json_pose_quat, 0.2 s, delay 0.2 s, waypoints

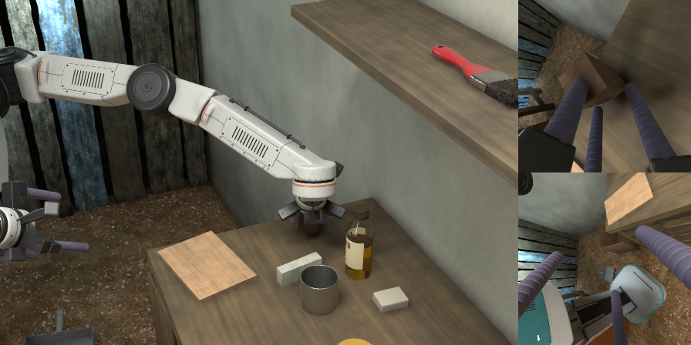R 422 -104 235, 9 80 -60, 97 -20 -11, 116. L 752 353 57, -24 59 -77, 95 -4 -32, 57. Camera 1154 -917 964, -33 79 -51, 93 36 -3
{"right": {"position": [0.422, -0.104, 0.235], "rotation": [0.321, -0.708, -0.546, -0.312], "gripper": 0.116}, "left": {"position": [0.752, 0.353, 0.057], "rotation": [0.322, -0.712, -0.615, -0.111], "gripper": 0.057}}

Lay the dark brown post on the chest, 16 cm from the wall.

{"right": {"rotation": [0.322, -0.708, -0.546, -0.312]}, "left": {"position": [0.752, 0.353, 0.081], "rotation": [0.320, -0.712, -0.615, -0.112], "gripper": 0.048}}
